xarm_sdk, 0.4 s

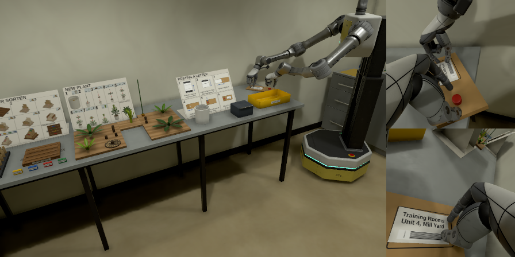R 782 21 785, 0 -1 -100, 67 75 0, 8, tips 16 34 134, 16 68 135, 7 47 80, -11 43 71. L 627 71 812, -7 -34 -94, -96 27 -2, 22, tips 14 -24 134, 16 -77 135, 7 -47 80, -11 -43 71. Base. Camera 708 2235 1530, 25 -85 -47, -97 -25 -5
right.set_servo_cartesian([781.7, 20.5, 785.2, -179.7, 0.2, 138.3])
right.set_gripper_position(63)
right.move_thumb(15.8, 33.9, 134.3)
right.move_index(16.5, 68.4, 135.1)
right.move_middle(6.9, 47.3, 80.2)
right.move_ring(-10.8, 43.1, 71.4)
left.set_servo_cartesian([626.6, 71.0, 811.7, -178.6, -20.6, -106.0])
left.set_gripper_position(183)
left.move_thumb(14.1, -23.7, 134.2)
left.move_index(16.5, -77.3, 135.4)
left.move_middle(7.0, -47.2, 79.9)
left.move_ring(-10.8, -43.1, 71.0)
base.move(0.0, 0.0, 0.0)

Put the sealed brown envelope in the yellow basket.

right.set_servo_cartesian([781.1, 19.2, 779.0, -179.5, 0.2, 138.1])
right.set_gripper_position(86)
right.move_thumb(15.6, 33.6, 134.5)
right.move_index(15.5, 71.3, 136.0)
right.move_middle(6.8, 47.0, 80.4)
right.move_ring(-10.8, 43.2, 71.7)
left.set_servo_cartesian([623.5, 72.3, 810.6, -180.5, -21.8, -106.2])
left.set_gripper_position(185)
left.move_thumb(14.3, -23.5, 134.2)
left.move_index(16.7, -77.6, 135.4)
left.move_ring(-10.8, -43.3, 70.2)
base.move(0.0, -0.1, 0.0)
